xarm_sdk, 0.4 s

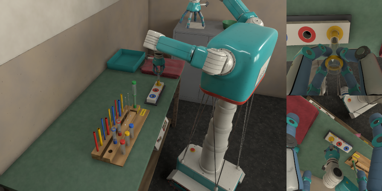R 359 -110 477, 0 0 -100, -19 98 0, 126, tips 0 -73 123, 72 0 123, 0 72 123, -72 0 123. L 487 49 147, 2 -6 -100, 91 -42 4, 13, tips 0 13 122, 13 0 122, 0 -13 122, -13 0 122. Base. Camera -255 1131 903, 51 -63 -59, -78 -63 -1
right.set_servo_cartesian([359.4, -110.1, 477.2, -179.8, 0.0, -169.2])
right.set_gripper_position(850)
right.move_thumb(0.0, -72.6, 123.2)
right.move_index(72.4, 0.0, 123.3)
right.move_middle(0.0, 72.4, 123.3)
right.move_ring(-72.4, 0.0, 123.3)
left.set_servo_cartesian([487.0, 48.7, 147.2, 177.5, 2.9, 64.8])
left.set_gripper_position(90)
left.move_thumb(0.0, 13.4, 121.7)
left.move_index(13.5, 0.0, 121.7)
left.move_middle(0.0, -13.4, 121.6)
left.move_ring(-13.3, 0.0, 121.5)
base.move(0.0, 0.0, 0.0)

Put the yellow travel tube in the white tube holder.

right.set_servo_cartesian([359.3, -110.0, 477.2, -179.8, 0.0, -169.2])
left.set_servo_cartesian([489.4, 40.4, 131.7, 180.5, 0.1, 64.9])
left.set_gripper_position(0)
left.move_thumb(0.0, -3.1, 111.7)
left.move_index(-10.5, 0.0, 106.6)
left.move_middle(0.0, 10.2, 106.0)
left.move_ring(10.3, 0.0, 106.0)
base.move(0.1, 0.0, 0.0)
